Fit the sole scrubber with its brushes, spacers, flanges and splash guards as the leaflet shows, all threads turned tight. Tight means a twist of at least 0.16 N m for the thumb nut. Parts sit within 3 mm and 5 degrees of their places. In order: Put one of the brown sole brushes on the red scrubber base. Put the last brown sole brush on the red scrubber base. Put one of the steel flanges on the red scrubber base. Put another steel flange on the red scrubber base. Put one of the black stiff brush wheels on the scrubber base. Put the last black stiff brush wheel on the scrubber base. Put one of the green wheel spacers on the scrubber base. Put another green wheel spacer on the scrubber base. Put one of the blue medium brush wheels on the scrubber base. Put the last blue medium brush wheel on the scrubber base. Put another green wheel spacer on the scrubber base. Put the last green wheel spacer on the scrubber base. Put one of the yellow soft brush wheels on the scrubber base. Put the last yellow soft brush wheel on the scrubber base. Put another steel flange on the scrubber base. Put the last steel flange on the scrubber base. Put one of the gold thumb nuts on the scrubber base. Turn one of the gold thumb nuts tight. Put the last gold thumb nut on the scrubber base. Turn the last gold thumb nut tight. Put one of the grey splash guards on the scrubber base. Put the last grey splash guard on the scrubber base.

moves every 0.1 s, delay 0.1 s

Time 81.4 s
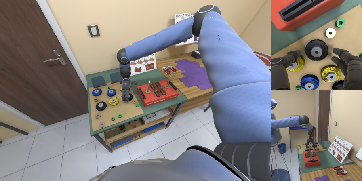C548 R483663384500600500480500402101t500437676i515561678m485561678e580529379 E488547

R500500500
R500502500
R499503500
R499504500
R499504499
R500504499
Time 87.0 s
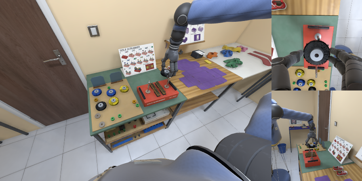C548 R564614401499600499531500405081t500446677i515549678m485549678e648503334 E488547

R513511502
R502506500
R499501499
hold
hold
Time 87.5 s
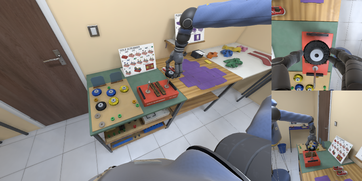C548 R572618402500600500532500405081t500446677i515549678m485549678e652506332 E488547

R500499499
R499501499
R499503499
R499504498
R499504498
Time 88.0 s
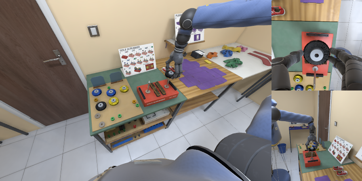C548 R572619403500600500532500405081t500446677i515549678m485549678e651507332 E488547

R499504498
R499503499
R499503499
R499503499
R499504499
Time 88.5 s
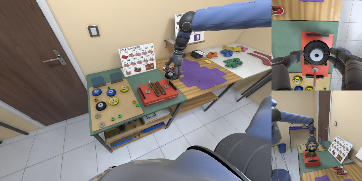C548 R572622402500600500532500405081t500446677i515549678m485549678e652508333 E488547

R500504499
R500504499
R499504498
R499504498
R499502499
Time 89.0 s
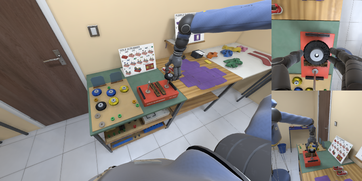C548 R572625402500600500532500405081t500446677i515549678m485549678e652510334 E488547

hold
hold
hold
R499508499
R499518499e499508505
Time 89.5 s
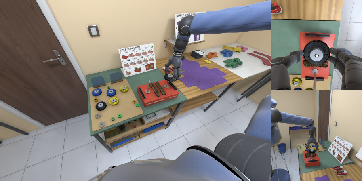C548 R572626402500600500532500405081t500446677i515549678m485549678e652510334 E488547

R499527499e498511507
R500529499e499514507
R499530499e500516507
R499530499e503524507
R499527499e504529507
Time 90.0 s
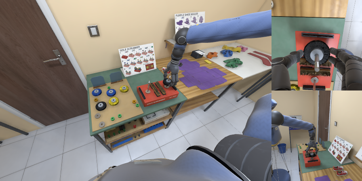C548 R572642402500600499532500405081t500446677i515549678m485549678e651515337 E488547

R500524499
R500516498
R499509498
hold
R499500499
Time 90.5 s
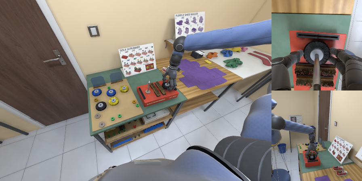C548 R572652402500600500532500405081t500446677i515549678m485549678e651524340 E488547

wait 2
Rt500512499i500490499m500490499
Rt500504500i500497500m500496500
R500499499t500499500i500501500m500501500
R500497499t500498500i500502500m500502500
R499490498t500497500i500503500m500503500
R498482498t500496500i500504500m500504500
R493473497t500492500i500510500m500511500
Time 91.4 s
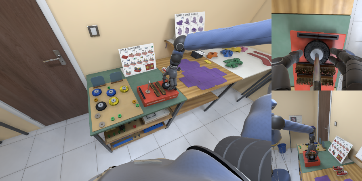C548 R572649402500600500532500405086t500443677i515552678m485552678e652524339 E488547

R486471495t500494500m500509500
R471476491e485486509
R456486487500498500500e475487518
R447495484500496500500e470491523
R446501484499495500500e469495525
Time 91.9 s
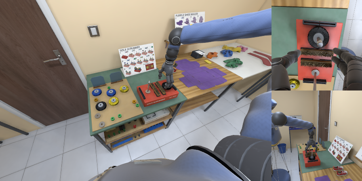C548 R558639399500600500534500406102t500437677i515561678m485561678e646517342 E488547

R447504483499493500500e465497526
R447505483500492500500e464498526
R446505483500490501500e462499525
R446506483500489501500e460500524
R446506483500489501500e458501523
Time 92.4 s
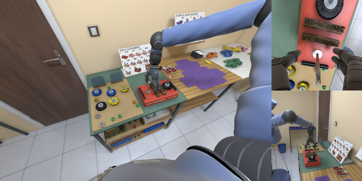C548 R530642390501600500547499412102t500437677i515561678m485561678e627514356 E488547

R446506483500489500500e456502523
R446505483500489500500e455502522
R446505483500489501500e454502519
R446506483500489501500
R446506484500489501500
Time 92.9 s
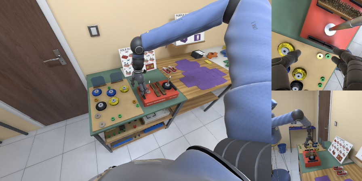C548 R502646382501600500564499423102t500437677i515561678m485561678e602513369 E488547

R446505484500489501500
R447506483500489500500e449505513
R446506483500489500500e446502510
R446506483500489501500e447503507
R446506483500489501500e449507506
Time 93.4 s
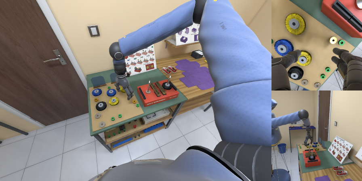C548 R474650374501600499578499438102t500437677i515561678m485561678e573514376 E488547

R447505483500490501500e449508504
R447505484501491501500
R446506484501492501500
R446507483500493500500
R448508483500495500500
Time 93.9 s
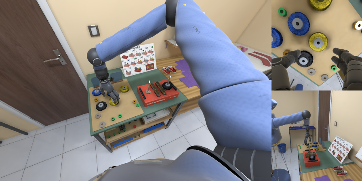C548 R446654366500600500588499452102t500437677i515561678m485561678e545517378 E488547

R453511485500497501500e454512495
R460515487
R475516492
R489514497
R498508499
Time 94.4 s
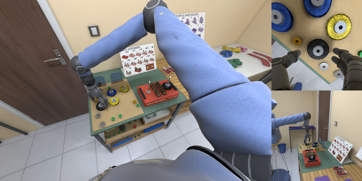C548 R427661361501600499589499455102t500437677i515561678m485561678e523524376 E488547

hold
hold
hold
hold
R501500499
R503501499
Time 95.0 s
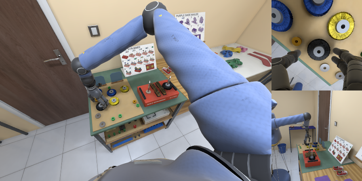C548 R426663361500600499589500455102t500437677i515561678m485561678e522526377 E488547

R504502499
R503502498
R501502498
R500503499
R500504499
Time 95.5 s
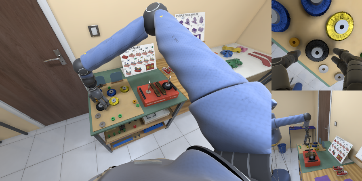C548 R428664361500600499589500455102t500437677i515561678m485561678e523526377 E488547

R500504499
R499504499
R499504499
R500504499
R500504499
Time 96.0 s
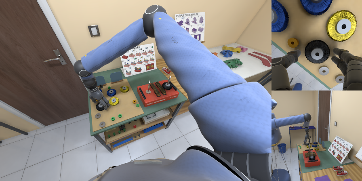C548 R428667361500600499589500455102t500437677i515561678m485561678e523528377 E488547

R500504499
R499504499
hold
hold
hold
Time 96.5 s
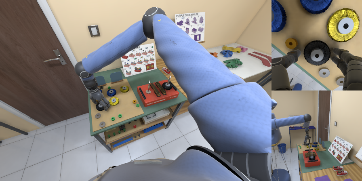C548 R428669361500600499589500455102t500437677i515561678m485561678e522530378 E488547

Rt500508500i500495500m500495500
hold
Ri500495500m500495500
Rt500501500i500495500m500495500
Ri500495500m500495500
Ri500495500m500495500
Rt500502500i500495500m500495500
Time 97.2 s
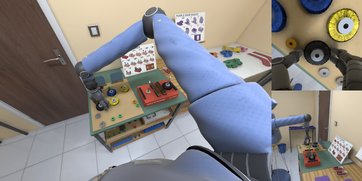C548 R428669361500600499589500455088t500444677i515554678m485554678e523530378 E488547

Rt500504500i500495500m500495500
Rt500504500i500495500m500495500
Rt500500499i500499500m500499500
Rt500505500i500496500m500496500
Rt500512499i500492499m500492499
Rt500517499i500488499m500488499
hold
R500497499t500517499i500487499m500486499
R500493499
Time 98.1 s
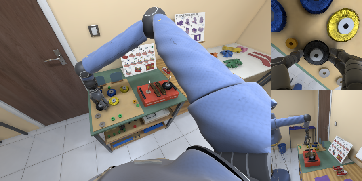C548 R428669361500600499589500455081t500446677i515549678m485550678e523530378 E488547

R501485499
R505476500
R515469503
R528466506500502500500e531475500
R538466510500505500500
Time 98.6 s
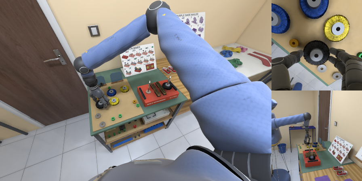C548 R431660361500600500589500455081t500446677i515549678m485550678e528524377 E488547

R543469511500508499500
R546472512500510499500
R547475512500512499500
R547476512499514499500e553488498
R547476512499514499500e552486495
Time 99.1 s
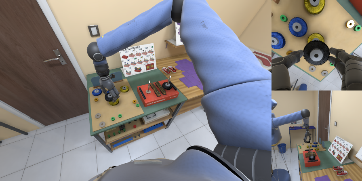C548 R454644367500600500582501442081t500446677i515549678m485550678e553513377 E488547

R547476512500514499500e553487493
R547476513500514499500e554489491
R547476512500515499500e552490489
R548475512500515499500e552490486
R547476512500514499500e551492485
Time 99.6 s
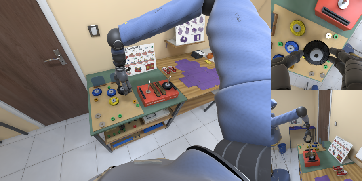C548 R482631375499600500561500421081t500446677i515549678m485550678e586505370 E488547

R547476512500514499500e550493483
R547476512500514499500e549493481
R547476512500513499500e548493479
R548477512500511499500e546495478
R548479512499509499500e545499478
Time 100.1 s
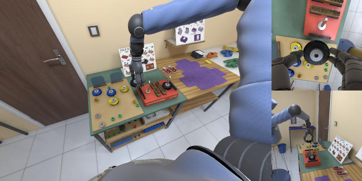C548 R504620381499600500542500409081t500446677i515549678m485550678e607501362 E488547

R545485512500506499500e538495478
R539494511500504499500e528489479
R527503507e518494486
R514510503e509504496
R505510501e504507501
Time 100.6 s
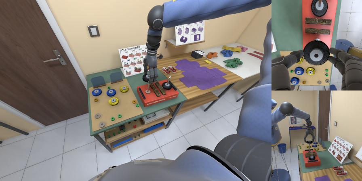C548 R527616387499600500532500405080t500446677i515549678m485550678e625498351 E488547

R500505500
hold
R499498498
hold
hold
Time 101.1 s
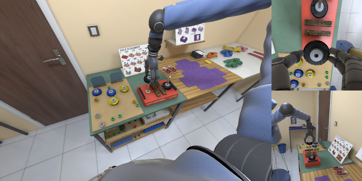C548 R528618387500600500532500405080t500446677i515549678m485550678e625499351 E488547

hold
R499500498
R500502497
R500504498
R499504499
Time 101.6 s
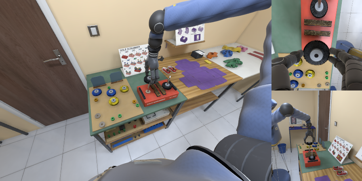C548 R528619387500600500532500405080t500446677i515549678m485550678e625499351 E488547

R499504499
R499504499
R499504498
R499503498
R500504499
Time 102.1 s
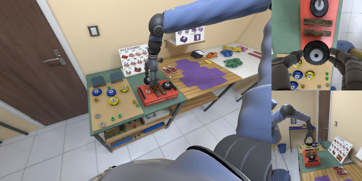C548 R528622387500600500532500405080t500446677i515549678m485550678e625501352 E488547

R500504499
R499504499
R499504499
R499504499
R499503499
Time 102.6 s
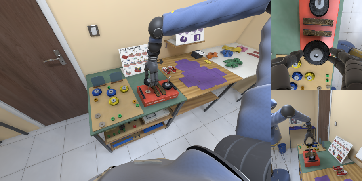C548 R528625387500600500532500405080t500446677i515549678m485550678e625503353 E488547

R499501498
hold
hold
hold
R499508499
R499519499e499511506
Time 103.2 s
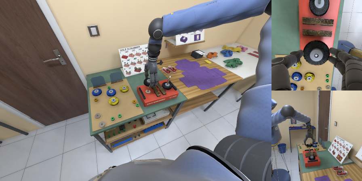C548 R528626387500600500532500405080t500446677i515549678m485550678e625504354 E488547

R499527499e498514508
R499529499e499516508
R500530499e499519508
R500530499e499520508
R500528499e499519508
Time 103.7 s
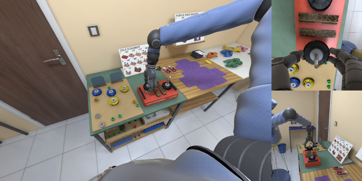C548 R528640387500600499532499405080t500446677i515549678m485550678e623510357 E488547

R499524499e499517507
R499516499e501512504
R499509499
hold
hold
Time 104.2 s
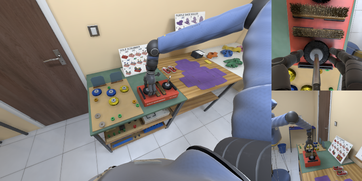C548 R528651387500600500532500405080t500447677i515549678m485550678e621517361 E488547

hold
Rt500508500i500494500m500493500
Rt500499500i500499500m500499500
Rt500498500i500501500m500501500
Rt500497500i500503500m500503500
Rt500497500i500504500m500504500
Rt500493500i500510500m500509500
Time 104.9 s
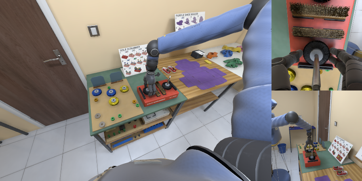C548 R528652387500600500532500405086t500444677i515551678m485552678e621517361 E488547

Rt500490500i500513500m500512500
Rt500492500
Rt500496500
hold
hold
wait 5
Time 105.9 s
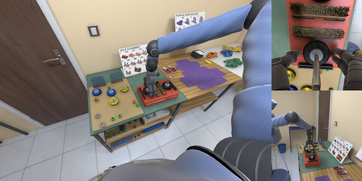C548 R528652387500600500532500405108t500434677i515564678m485564678e621517361 E488547

R500491498t500512500i500492500m500492500
R499482498t500516500i500488500m500488500
R498472497t500513500i500488500m500488500
R495469495t500505500i500488500m500488500e503484493
R489477488500502500500i500488494m500488494e497487497
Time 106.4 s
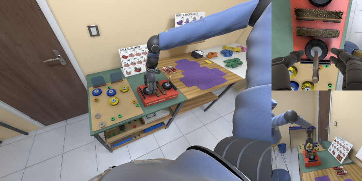C548 R528644386500600500532500405083t500448677i515553678m485553678e623514359 E488547

R483489482500504500500t500501500i500488490m500488490
R478505476500509500500t500507494i500487483m500487483
R474516472499513500500t500511489i500489487m500489487
R473524471499516500500t500512486i500489492m500490492
R473527471500517500500t500512486i500497497m500497497e472518519
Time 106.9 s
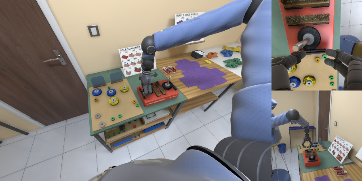C548 R517644376500600500517500402054t500457670i515533661m485533662e616512362 E488547

R475530473500517500500t500510491i500496499m500496499e473519518
R477532474500516500500t500507496i500497500m500496500e474524518
R481533479500512501500t500505499e479527515
R485531484500507501500t500498504i500499500m500499500e484525512
R492526490t500497503i500496499m500497499
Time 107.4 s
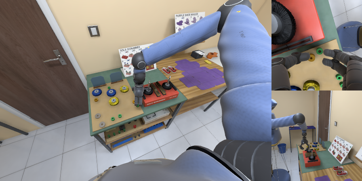C548 R506662363500600500491500400035t500470658i515528660m485527660e601523372 E488547

R497518495500501500500t500500499i500499500m500500499
R499509498t500504497m500499500
R499502499m500501500
hold
Rt500501500
hold
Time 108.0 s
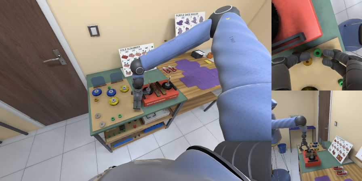C548 R504668362500600500489500401033t500471658i515526660m485527660e597529375 E488547

R500501499
R500503499
R499504498
R499504498
R499504499
R500503500
